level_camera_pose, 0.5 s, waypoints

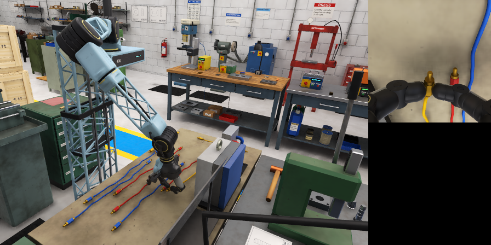R -27 704 877, 9 98 19, -79 -5 61, 7, tips 0 -17 158, 30 103 172, 0 13 160, -30 103 172. Base. Camera 746, 2 40 92, 100 -5 0
R493676469509598519421495561007t500500500i500500500m500500500r500500500 B500500500

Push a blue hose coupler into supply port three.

R477676442501600507427495568000t500502499i500502499m500496498r500503498
